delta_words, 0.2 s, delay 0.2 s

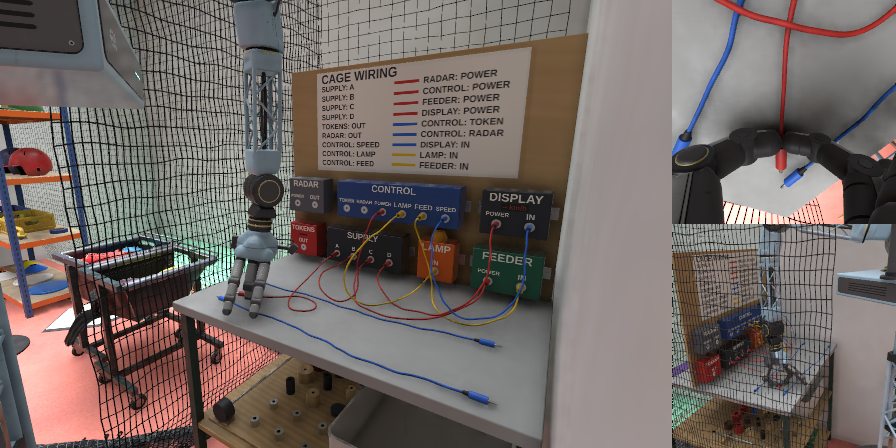R -217 382 858, -14 99 -6, 0 -6 -100, 0, tips 0 -15 157, 30 120 160, 0 8 159, -30 118 162. Base. Camera 390, 0 22 98, 100 0 0

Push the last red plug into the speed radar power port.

R right 17 up 47 near 7 cw 3 tipleft 1t500503499i500489508m500494498r500492506
